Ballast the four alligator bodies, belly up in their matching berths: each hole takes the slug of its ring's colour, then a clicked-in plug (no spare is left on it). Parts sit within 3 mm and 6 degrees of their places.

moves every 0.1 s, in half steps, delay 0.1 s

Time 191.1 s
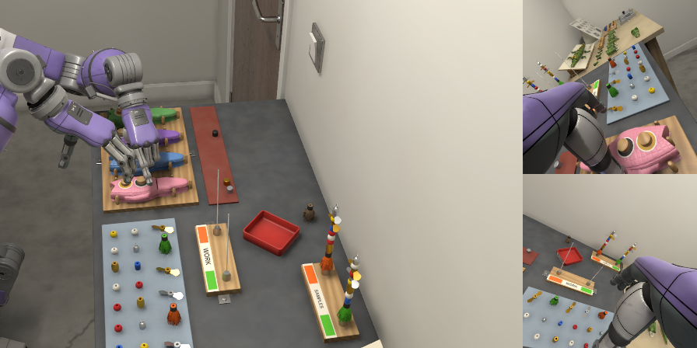C541 R438699480500600500600500493096t515488623i521606624m504606625r487607622e369692436 L446754544506599488456514589070t515511623i515395624m506456575r490460566e395746623

Lt500488500i500512500
Lt500490500i500511500
Lt500489500i500512500
Lt500487500i500512500
Lt500489500i500512500
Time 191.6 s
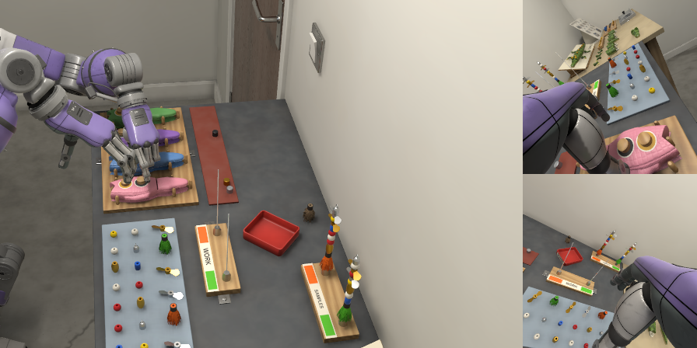C541 R438699480500600500600500493096t515488623i521606624m504606625r487607622e369692436 L446754544506599488456514589042t515493625i515415625m506456575r490460566e395746623

Lt500490500i500512500
Lt500491500i500507500
Lt500492500i500505500
Lt500499499i500504499
Lt501495498i501510498m500500498r500500498
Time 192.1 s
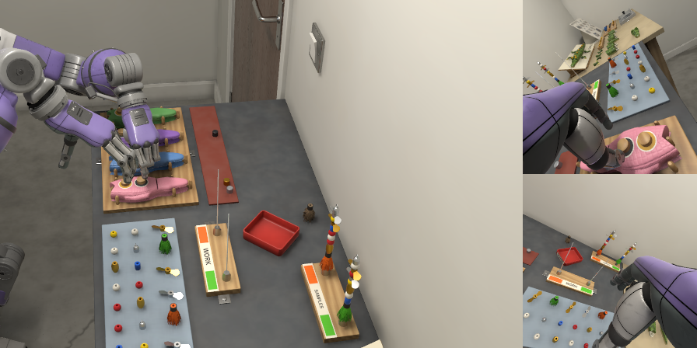C541 R438699480500600500600500493096t515488623i521606624m504606625r487607622e369692436 L446754544506599488456514589019t515477625i515429625m506457574r490460566e395746623

Lt500499500i500501500m500500499r500501500
Lt500495500i500502500r500500499
Lt500492499i500505499m500500497r500499498
L500502500t500501500i500499500m500500501r500500501
L500504497505500503500t500503501
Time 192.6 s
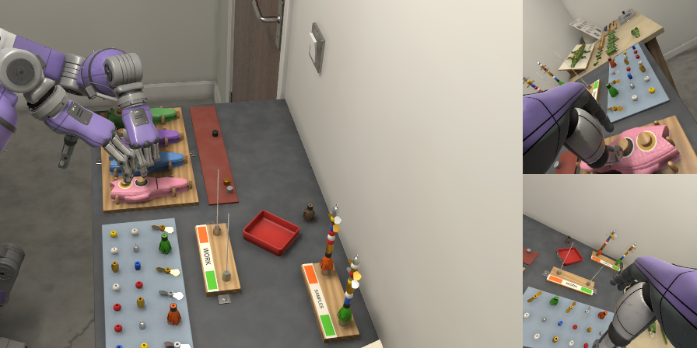C541 R438699480500600500600500493096t515488623i521606624m504606625r487607622e369692436 L446754544506599488456514589010t515471624i516436624m506457572r490459564e395746623

L501508494513500507500
L499510493517500509500
L499512493516500508500i499499501
L500516497511500504500
L499520498
